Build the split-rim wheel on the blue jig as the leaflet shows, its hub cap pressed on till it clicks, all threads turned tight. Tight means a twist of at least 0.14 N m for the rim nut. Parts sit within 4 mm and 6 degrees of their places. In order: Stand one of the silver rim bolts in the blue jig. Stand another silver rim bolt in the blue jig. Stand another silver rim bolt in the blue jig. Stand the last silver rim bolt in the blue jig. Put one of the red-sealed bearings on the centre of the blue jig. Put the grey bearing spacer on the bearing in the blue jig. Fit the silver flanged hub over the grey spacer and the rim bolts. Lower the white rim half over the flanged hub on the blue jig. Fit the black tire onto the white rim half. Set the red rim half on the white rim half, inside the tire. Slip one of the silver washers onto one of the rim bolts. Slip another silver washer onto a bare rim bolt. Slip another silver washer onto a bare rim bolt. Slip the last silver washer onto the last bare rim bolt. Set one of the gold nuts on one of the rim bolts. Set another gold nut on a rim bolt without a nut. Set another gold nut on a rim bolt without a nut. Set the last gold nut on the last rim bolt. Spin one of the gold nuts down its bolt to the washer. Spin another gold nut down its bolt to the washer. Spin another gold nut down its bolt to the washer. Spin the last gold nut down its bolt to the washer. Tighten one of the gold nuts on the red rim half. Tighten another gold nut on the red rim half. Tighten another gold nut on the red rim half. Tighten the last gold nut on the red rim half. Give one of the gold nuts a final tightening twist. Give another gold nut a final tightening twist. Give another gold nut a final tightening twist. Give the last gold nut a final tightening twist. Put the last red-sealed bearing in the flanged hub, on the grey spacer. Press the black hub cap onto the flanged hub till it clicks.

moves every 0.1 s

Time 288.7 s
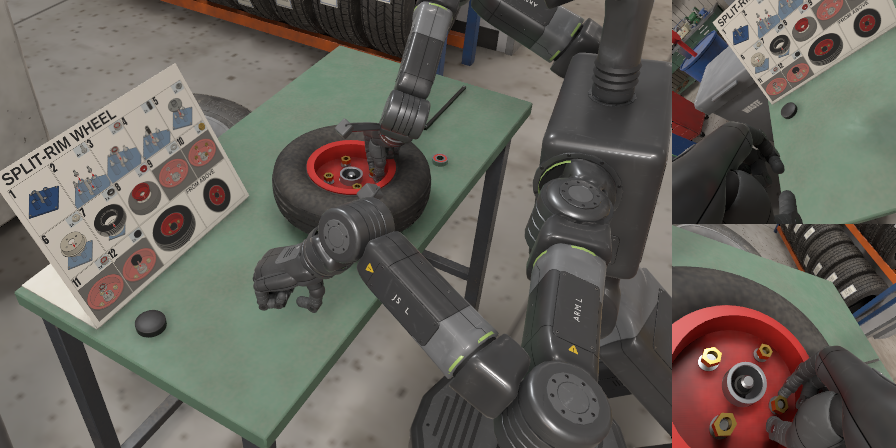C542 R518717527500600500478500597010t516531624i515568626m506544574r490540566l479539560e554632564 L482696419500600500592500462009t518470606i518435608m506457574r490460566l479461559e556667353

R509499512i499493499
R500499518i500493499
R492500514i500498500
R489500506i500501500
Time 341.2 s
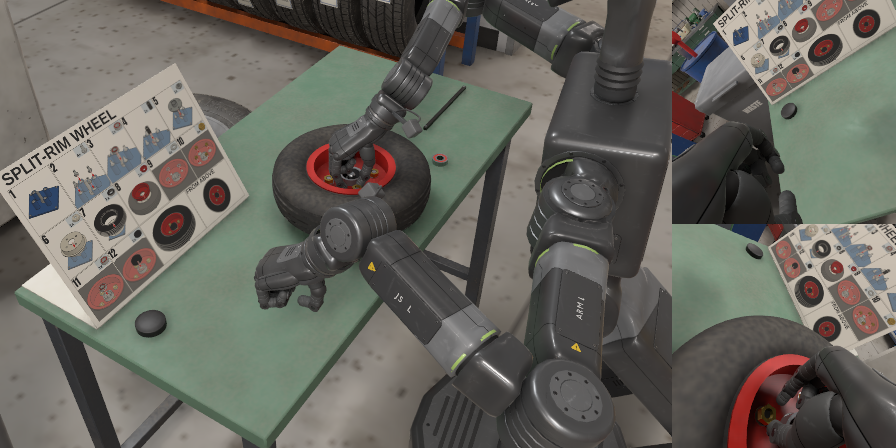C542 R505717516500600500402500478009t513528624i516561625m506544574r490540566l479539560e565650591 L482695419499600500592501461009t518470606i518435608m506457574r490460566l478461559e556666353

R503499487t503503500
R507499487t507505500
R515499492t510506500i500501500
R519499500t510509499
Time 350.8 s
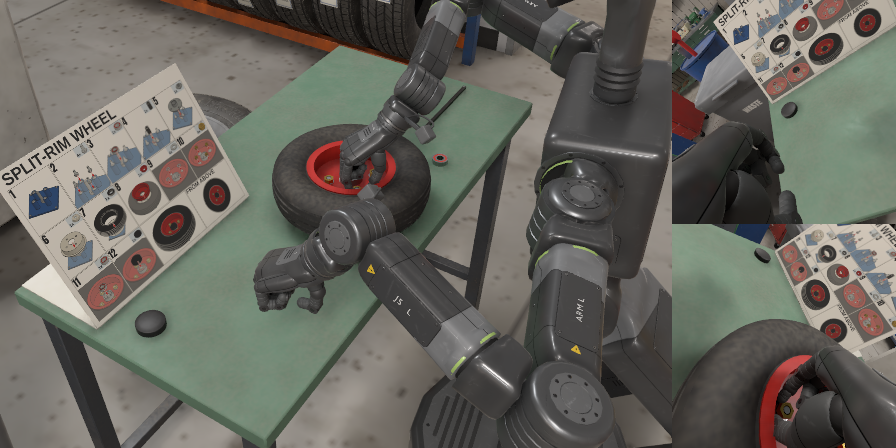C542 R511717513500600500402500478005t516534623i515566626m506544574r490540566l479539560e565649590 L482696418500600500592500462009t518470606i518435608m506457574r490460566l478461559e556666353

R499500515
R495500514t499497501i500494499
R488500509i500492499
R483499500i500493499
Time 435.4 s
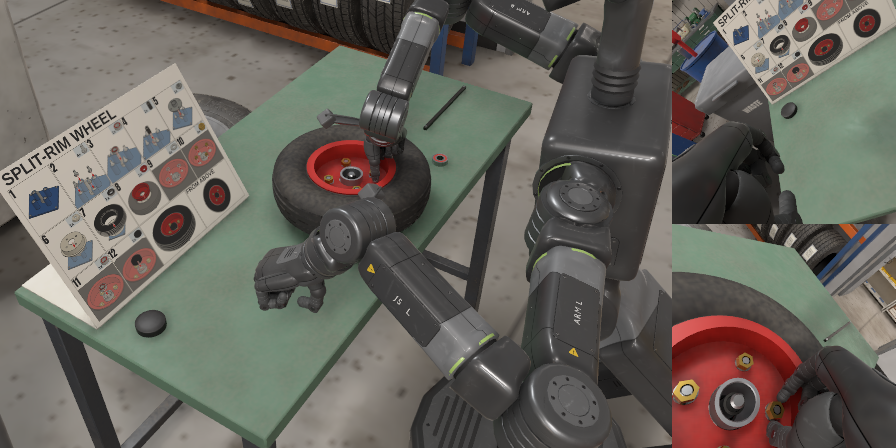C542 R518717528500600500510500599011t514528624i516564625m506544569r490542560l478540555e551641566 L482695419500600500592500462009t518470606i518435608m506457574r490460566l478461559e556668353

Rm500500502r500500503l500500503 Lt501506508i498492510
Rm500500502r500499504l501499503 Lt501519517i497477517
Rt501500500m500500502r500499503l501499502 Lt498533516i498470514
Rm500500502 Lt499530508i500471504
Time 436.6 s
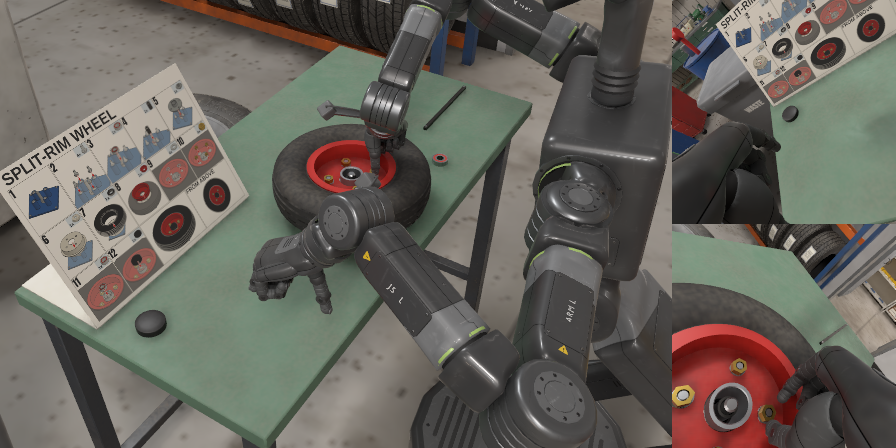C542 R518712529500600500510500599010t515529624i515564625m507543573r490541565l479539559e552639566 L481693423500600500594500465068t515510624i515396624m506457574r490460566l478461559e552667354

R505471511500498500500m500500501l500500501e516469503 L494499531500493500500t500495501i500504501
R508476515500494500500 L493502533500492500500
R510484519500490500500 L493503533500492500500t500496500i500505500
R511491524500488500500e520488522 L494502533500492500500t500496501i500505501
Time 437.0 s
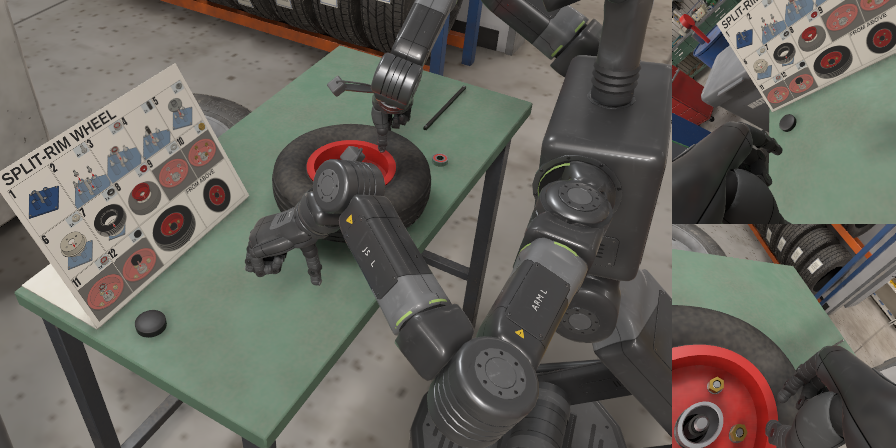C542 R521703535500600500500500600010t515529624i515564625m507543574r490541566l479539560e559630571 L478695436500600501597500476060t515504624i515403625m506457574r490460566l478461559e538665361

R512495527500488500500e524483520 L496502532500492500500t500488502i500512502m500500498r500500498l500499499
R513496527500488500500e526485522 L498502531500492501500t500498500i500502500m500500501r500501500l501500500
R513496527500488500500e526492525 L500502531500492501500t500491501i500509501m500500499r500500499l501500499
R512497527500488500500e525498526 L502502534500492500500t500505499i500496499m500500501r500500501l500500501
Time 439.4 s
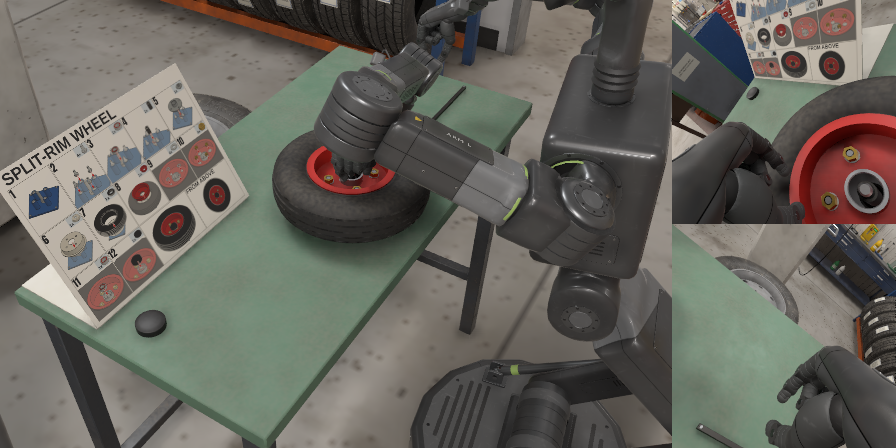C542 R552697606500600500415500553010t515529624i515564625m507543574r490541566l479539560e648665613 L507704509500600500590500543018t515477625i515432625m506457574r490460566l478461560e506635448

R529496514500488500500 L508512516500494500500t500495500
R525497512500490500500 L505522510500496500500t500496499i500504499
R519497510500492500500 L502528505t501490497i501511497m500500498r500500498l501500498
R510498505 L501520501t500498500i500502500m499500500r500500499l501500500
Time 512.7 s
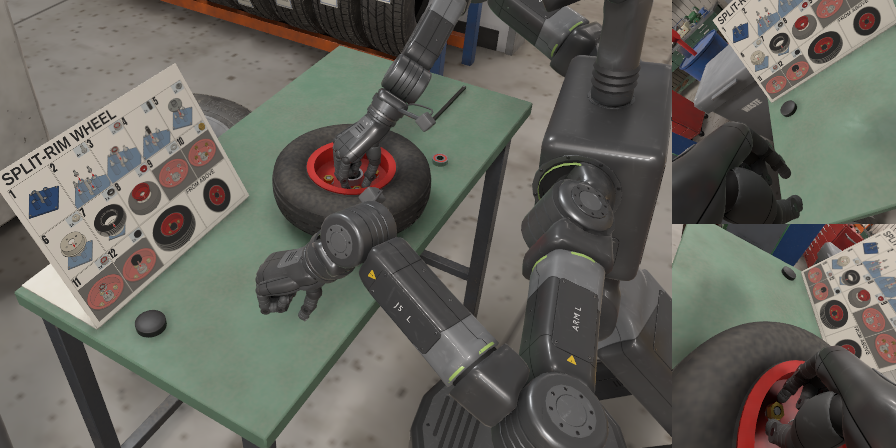C542 R508717515500600500411500455010t515529624i515565625m507543574r490540566l479539560e568642591 L483696418500600500592500462009t515471625i515435626m506457574r490460567l478461559e556672353

R500503501
R501501501
hold
Rt500503500i500498500
Rt500505500i500495500
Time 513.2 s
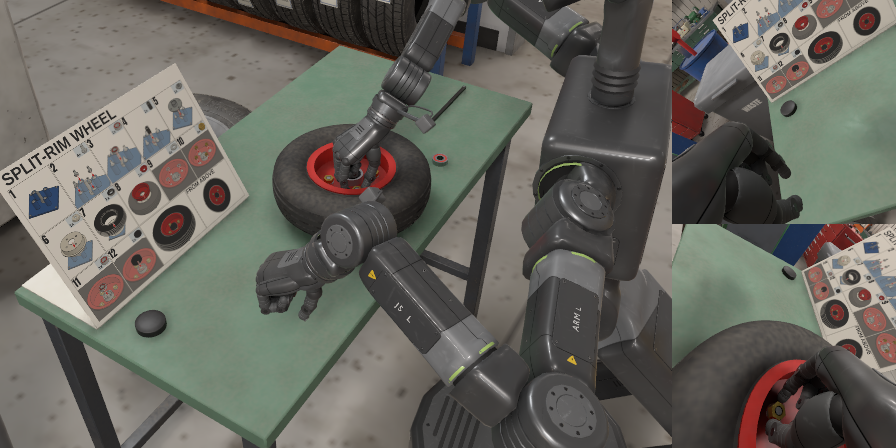C542 R508718515500600500411500455009t515530624i515565625m507543574r490540566l479539560e567643591 L483696418500600500592500462009t515471625i515435626m506457574r490460567l478461559e556672353

hold
Rt500499500i501495500
hold
Rt501515495i502485495m500500499r500500499l500500499
Rt503531488i505471486m500500497r500500497l500500497
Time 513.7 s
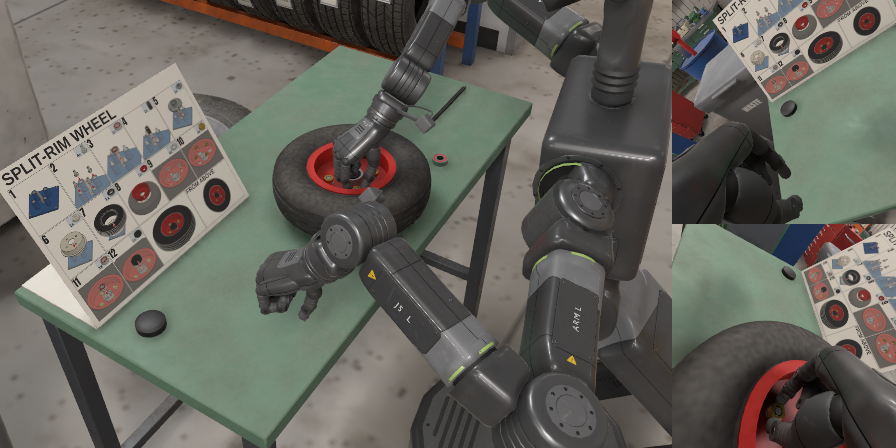C542 R508717515500600500411500455006t515531624i516560626m507543574r490540566l479539560e567643591 L483696418500600500592500462009t515471625i515435626m506457574r490460567l478461559e556672353

Rt505540480i508462477
Ri508463478m500500497r500500497l501500497
Rt505539480m500500497r500500497
Rm500500497l501501498
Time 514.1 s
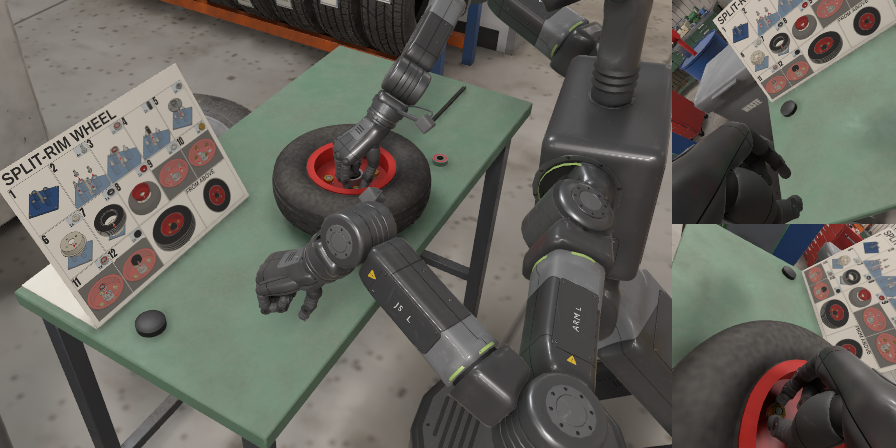C542 R508718515500600500411500455002t515534624i516559625m507544570r490540562l479539556e567643591 L483696418500600500592500462009t515471625i515435626m506457574r490460567l478461559e556672353

Rm500500497r500500497l500500498
hold
Rm500500497r500501497l500500498
R501500501500503500500
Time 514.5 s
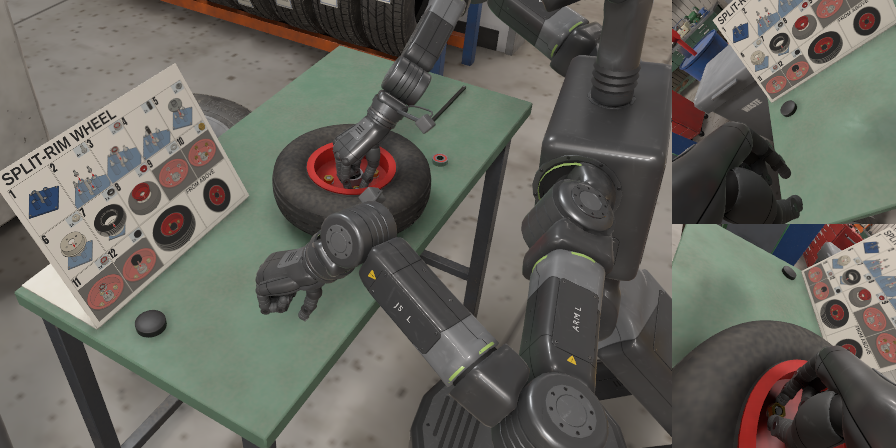C542 R508718515500600500411500455002t515534624i516559625m507544566r490540558l479540553e567643591 L483696418500600500592500462009t515471625i515435626m506457574r490460567l478461559e556672353

R501500501500509500500m500500497l500501498
R501500501500514500500
R500500501500515500500m500501498r499501499l500501499
R500500502500515500500
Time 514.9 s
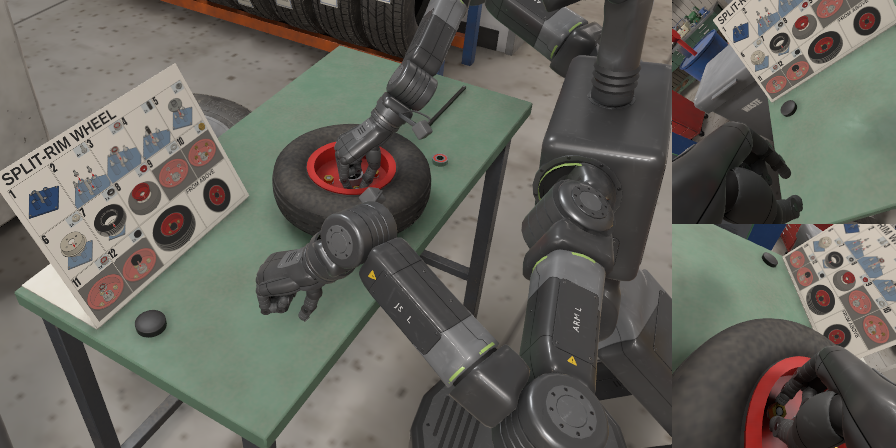C542 R508718514500600500404500473002t512534624i516559625m507544563r490541557l478541551e566643589 L483696418500600500592500462009t515471625i515435626m506457574r490460567l478461559e556672353

R501500502500515500500
R501500503500515500500t510538480r500502499l500501499
R501500503500515500500
R501500503500515500500
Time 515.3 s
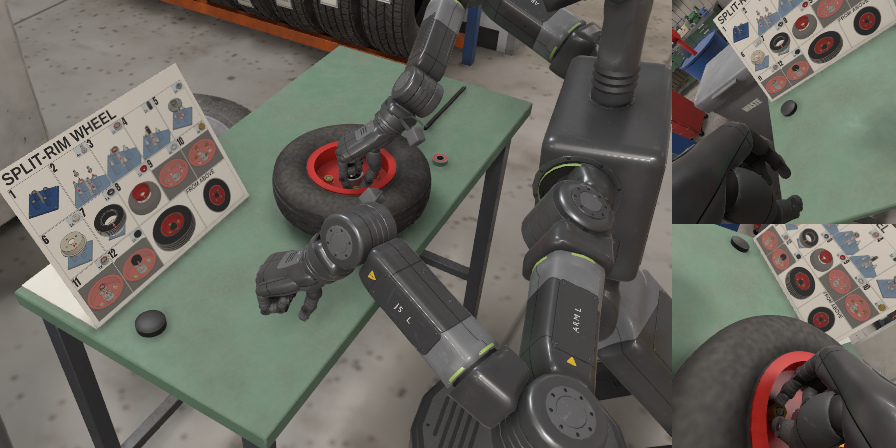C542 R508718514500600499400499491002t510535623i517559625m507545563r490543556l478542551e563643587 L483696418500600500592500462009t515471625i515435626m506457574r490460567l478461559e556672353

R501500503500515499500
R501500503501512499500t514538480e493495489
R501500504501507500500
hold
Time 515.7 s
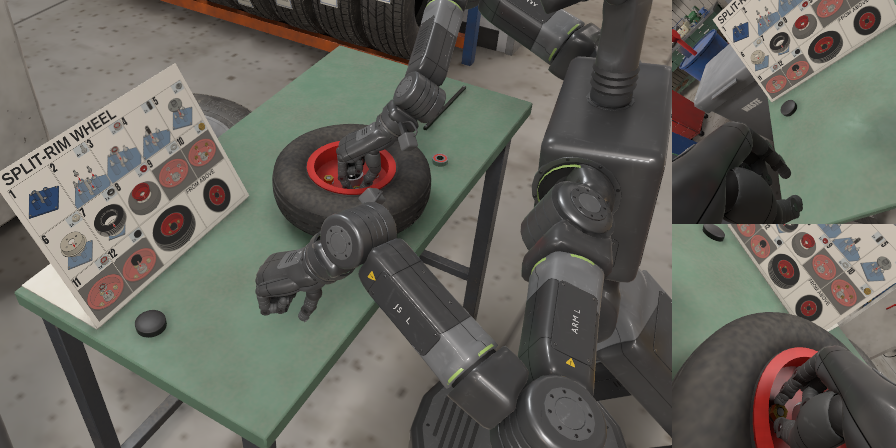C542 R508718514499600499400499507002t508535623i517558625m507545563r490543556l478542551e561642583 L483696418500600500592500462009t515471625i515435626m506457574r490460567l478461559e556672353

Rt517538479
hold
hold
R501500504500504499500
R501500504500508499500t518538479i507464479
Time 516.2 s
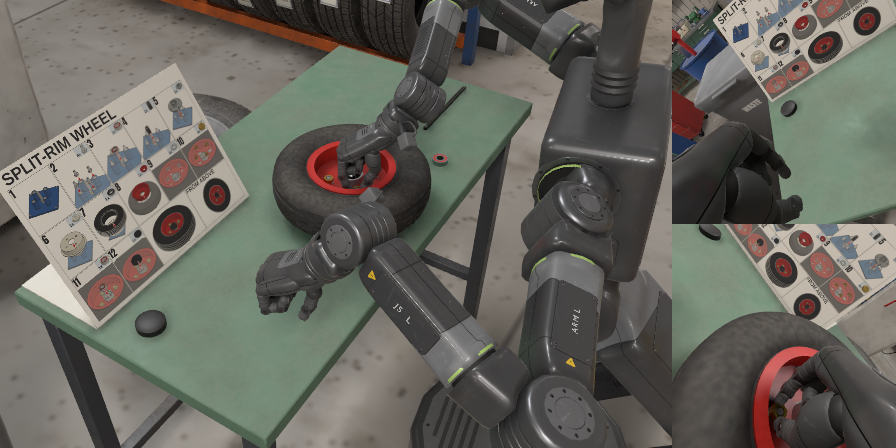C542 R508718514500600499401500510001t508535623i518558625m507545563r490543556l478542551e561642583 L483696418500600500592500462009t515471625i515435626m506457574r490460567l478461559e556672353

hold
R501500504501503500500
Rt520539478
hold
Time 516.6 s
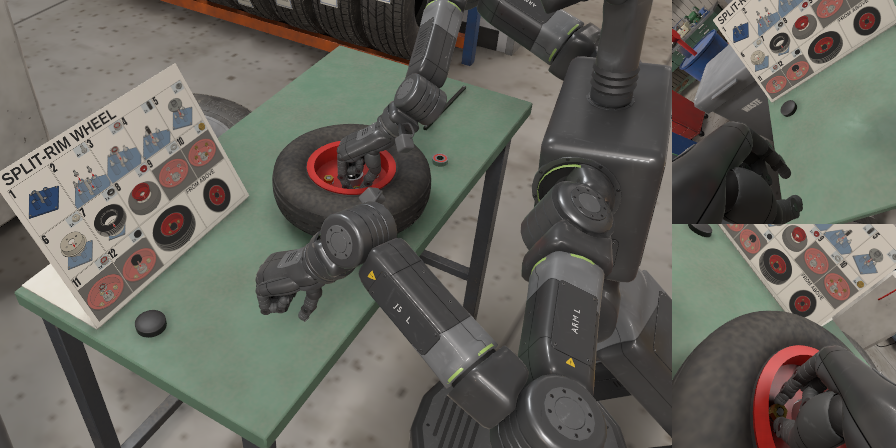C542 R508718514499600499401499514002t508535623i517558625m507545563r490543556l478542551e560642582 L483696418500600500592500462009t515471625i515435626m506457574r490460567l478461559e556672353

hold
R501499501500500500500
Rt521540478i507465480
hold
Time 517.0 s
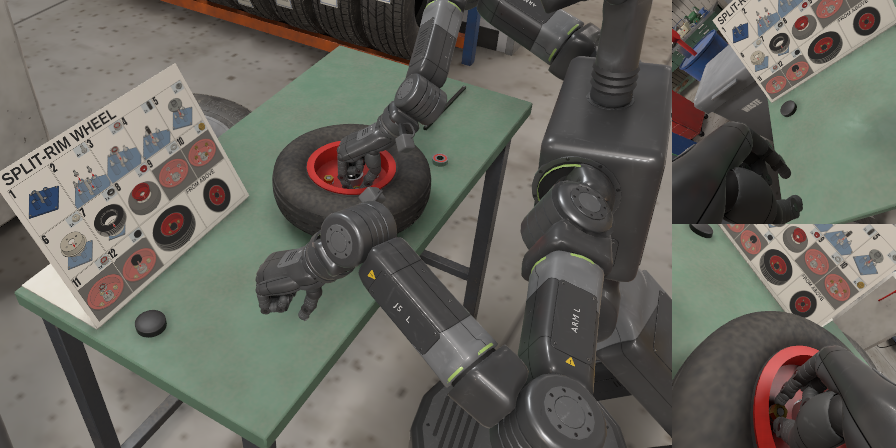C542 R508718514499600499401499513002t510535623i517559625m507545563r490543556l478542550e560642582 L483696418500600500592500462009t515471625i516435626m506457574r490460567l478461559e556672353

hold
hold
hold
hold
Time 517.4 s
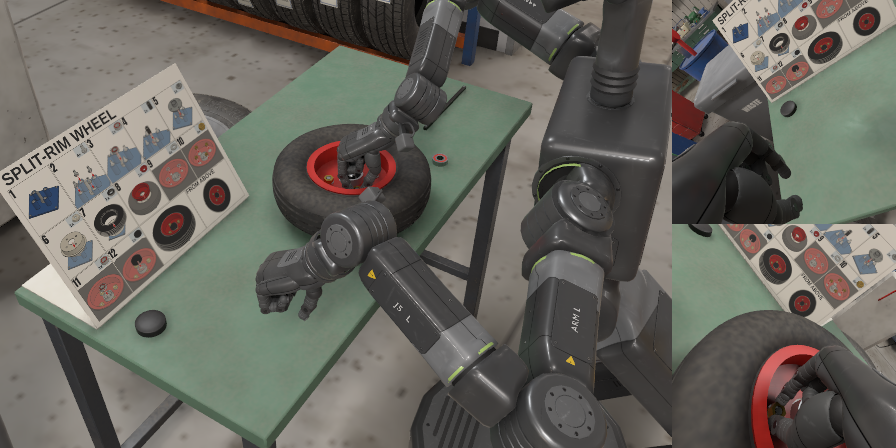C542 R508717515499600500401499513003t516534624i516559625m507545563r490543556l478542550e560642582 L483696418500600500592500462009t515471625i516435626m506457574r490460567l478461559e556672353

hold
R501499500500500500500
Rt511540477i509465480
hold
hold
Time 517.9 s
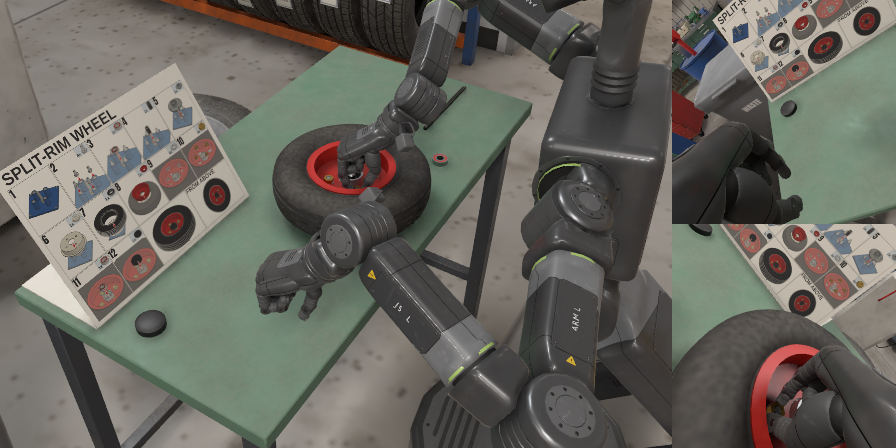C542 R508717515499600500401499513003t520534624i516559625m507545563r490543556l478542550e560642582 L483696418500600500592500462009t515471625i515435626m506457574r490460567l478461559e556672353

Rt507533484i506471485
Rt503513496i502488496
R501500500500502499500t500499500i500501500
R501500501t500499500i500501500
Rt501499500i500501500
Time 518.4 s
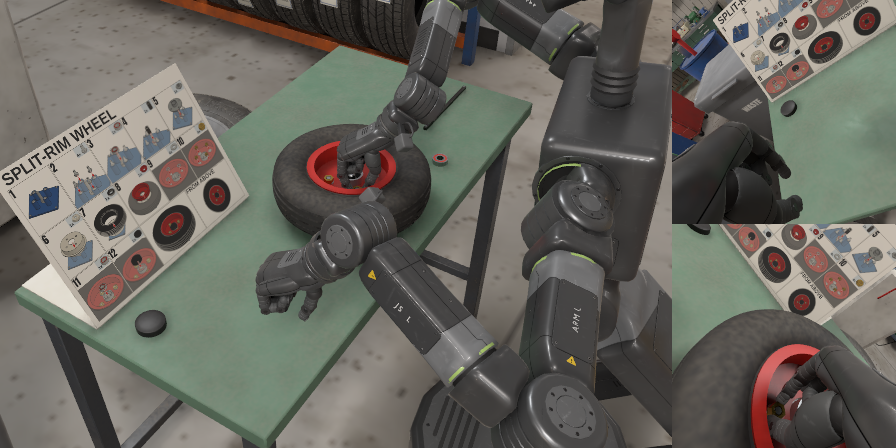C542 R508717515500600500401500514006t519532625i516561625m507545563r490543556l478542550e560642582 L483696418500600500592500462009t515471625i515435626m506457574r490460567l478461559e556672353

Rt501498500i500502500
Rt500495500i499504500m500500501r500499501l500500501
Rt498496500i499505500m500498504r500498503l500498503
Rt496499500i499505500m499499507r500496505l501497504
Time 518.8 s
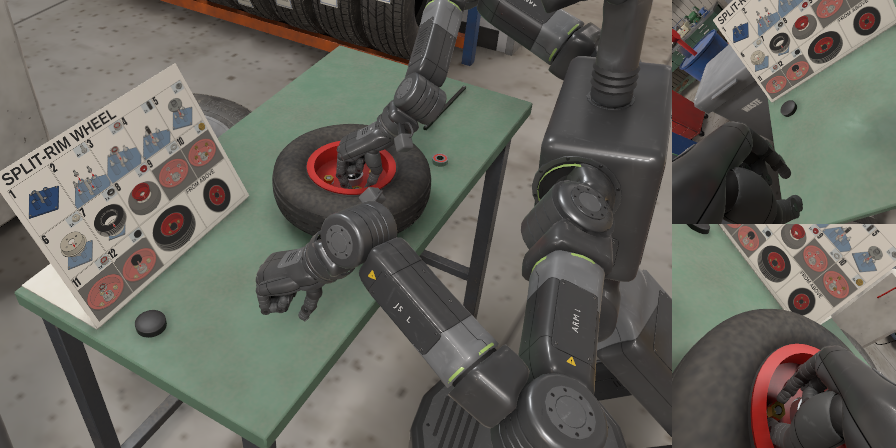C542 R508717515500600500401500515011t519528624i515564625m507544564r490542557l478541552e560642582 L483696418500600500592500462009t515471625i515435626m506457574r490460567l478461559e556672353

Rt496500500m499500504r500498506l500499504
Rt496501500i499503500m500500502l500500503
R500500501i500501500m500500506r500500505l501500505
Rt500504499i501497499m500500505
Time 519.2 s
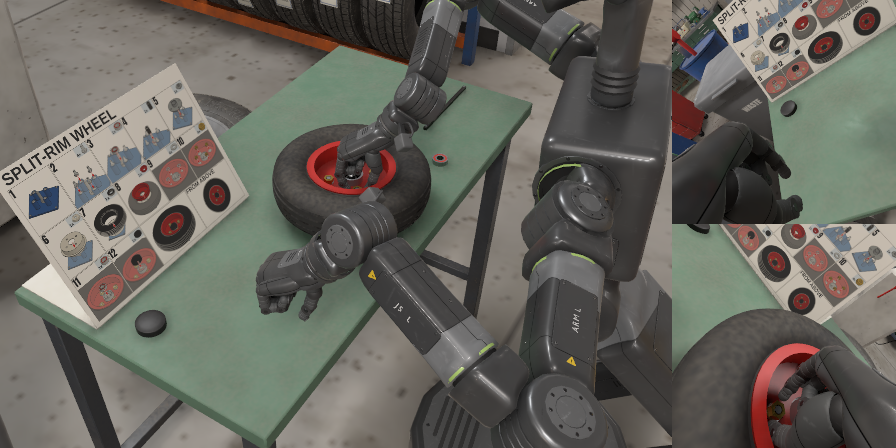C542 R508717515500600500401500515012t515528624i515567625m507543570r490540564l478540557e560642582 L483696418500600500592500462009t515471625i515435626m506457574r490460567l478461559e556672353

Rt501509498i502491498m500500502r500501500l501500501
R500495502500499500500t502515496i502486497m500500497r500500497l500500497
R499483505500497500500t502515495i502486496r500500497
R497477511500494501500t501509497i501493498m500500497r500500497
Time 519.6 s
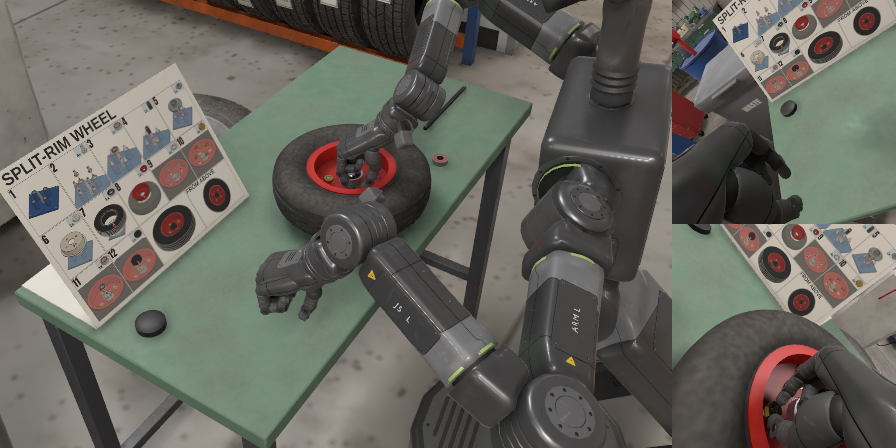C542 R508715516500600500401500513000t516539622i517556623m507543570r490540563l479539556e561640583 L482696418500600500592500462009t515471625i515435626m506457574r490460567l478461559e556672353

R497483517500489501500t499490503i498509503m500500502r500500502l500500502
R497491521499485500500m500500505r500500502l500500502
R496495520499486500500
Rr500500502l500500502
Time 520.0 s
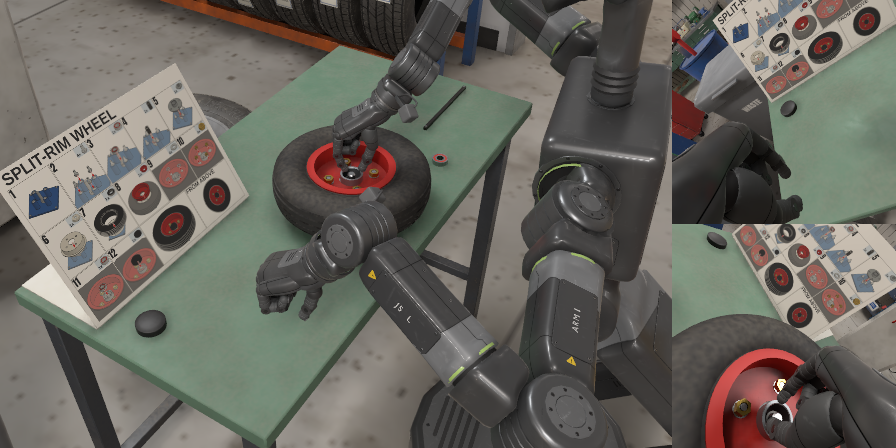C542 R506710523500600500400500495008t515530625i515564626m507543574r490540564l478539558e570640592 L483696418500600500592500462009t515471625i515435626m506457574r490460567l478461559e556672353

R500499503500498500500
hold
hold
hold
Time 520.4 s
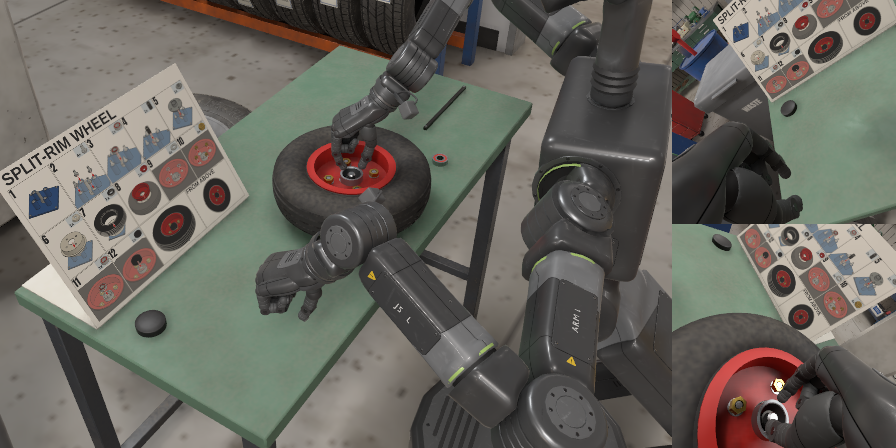C542 R506710524500600500400500493010t515529625i515565626m507543575r490540566l478539560e570640592 L482696418500600501592500462009t515471625i515435626m506457574r490460567l478461559e556672353

R501499502
R499498506500497500500
R498497511500493500500t500499500
R497497517500489500500
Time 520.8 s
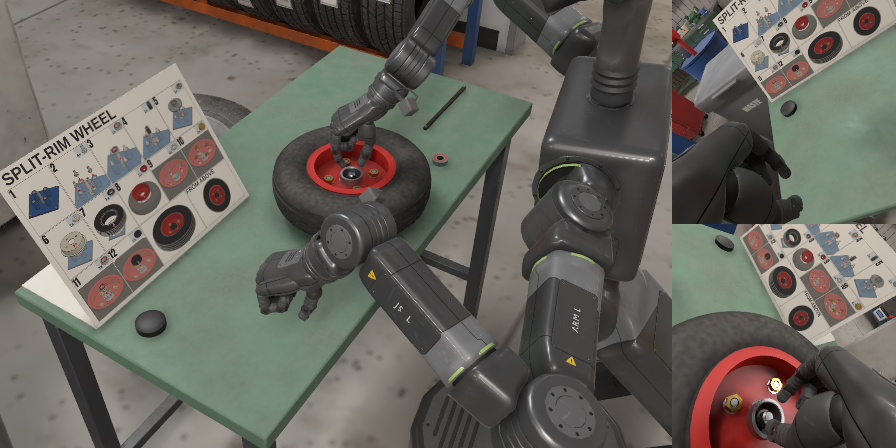C542 R506710526500600500401500488010t515529625i515565626m507543575r490540566l478539560e572641594 L483696418500600500592500462009t515471625i515435626m506457574r490460567l478461559e556672353

R496497522500485500500
R495497524500483500500
R496500521500484501500
R497509516500489501500
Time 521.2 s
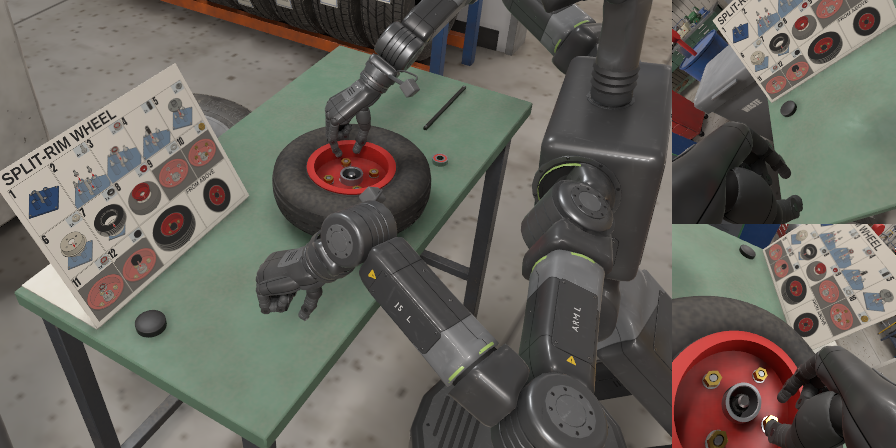C542 R504709534500600500406500466010t515529625i515565626m507543575r490540566l478539560e579644600 L483696418500600500592500462009t515471625i515435626m506457574r490460567l478461559e556672353

R498517511500494500500
R499514506
hold
R501500501
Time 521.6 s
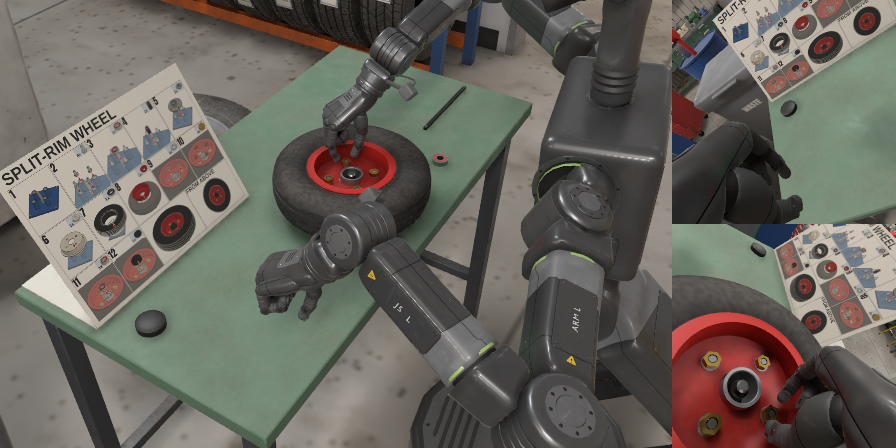C542 R503714537500600500408500461010t515528625i515565626m507543575r490540566l478539560e579647602 L482696418500600500592500462009t515471625i515435626m506457574r490460567l478461559e556672353

hold
hold
R501502501499498500500
R502506501499496500500
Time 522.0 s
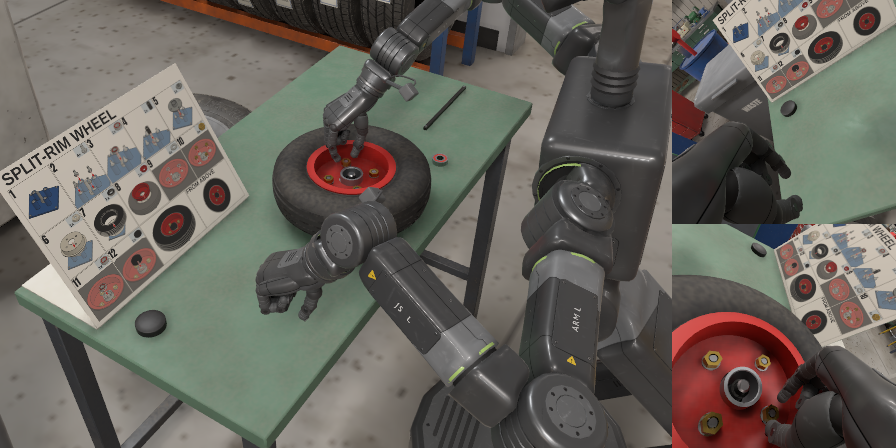C542 R503715537500600500408500460010t515528625i515565626m507543575r490540566l478539560e579648602 L483696418500600500592500462009t515471625i515435626m506457574r490460567l478461559e556672353

R501508501
R501508500
hold
hold
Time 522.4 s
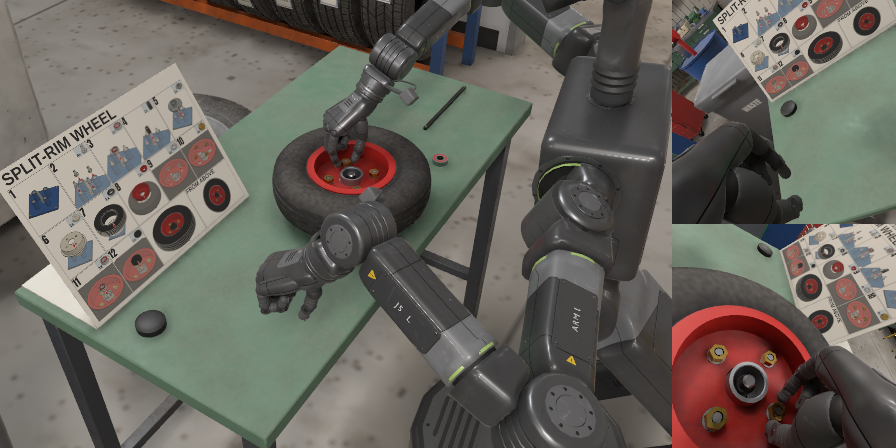C542 R503717537500600499409500458010t515528625i515565626m507543575r490540566l478539560e579650602 L483696418500600500592500462009t515471625i515435626m506457574r490460567l478461559e556672353

R501500501t500504500i500496500
Rt500507500i501494500
Ri501494500
Ri500497500
Rt502516494i503484494m500500498r500500499l501500499
